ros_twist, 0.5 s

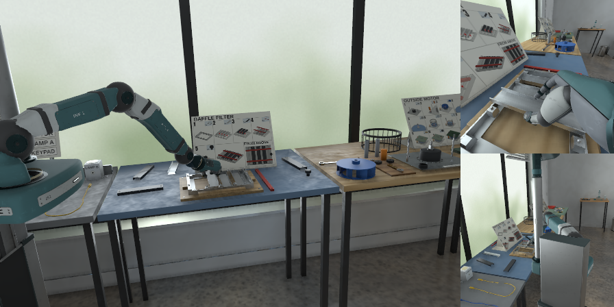R 457 654 56, -17 63 -76, 96 26 0, 22, tips 15 21 124, 15 70 125, 7 44 63. Base. Camera 732 -802 573, -12 95 -27, 99 11 -6

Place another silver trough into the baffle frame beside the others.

twist: {linear: {x: 0.001, y: -0.001, z: -0.017}, angular: {x: 0.00, y: 0.00, z: 0.00}}
gripper: {position: 0.006}
thumb: {thumb_x: 0.000, thumb_y: 0.000, thumb_z: 0.000}
index: {index_x: 0.000, index_y: 0.000, index_z: 0.000}
middle: {middle_x: 0.000, middle_y: 0.000, middle_z: 0.000}
cmd_vel: {linear: {x: 0.000, y: 0.000}, angular: {z: 0.000}}
